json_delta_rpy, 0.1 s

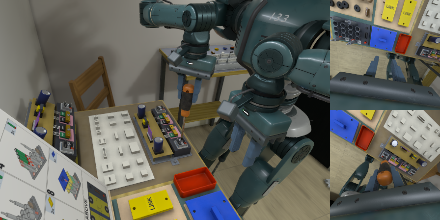R 342 42 221, 0 -1 -100, 71 -70 0, 32. L 329 275 216, 0 0 -100, 0 -100 0, 34. Base. Camera 609 520 534, -32 -76 -56, -94 35 6

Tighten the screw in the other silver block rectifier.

{"right": {"position": {"x": -0.4, "y": 0.3, "z": 0.0}, "rotation": {"roll": 0.0, "pitch": 0.0, "yaw": -11.7}, "grip": 0.18}}
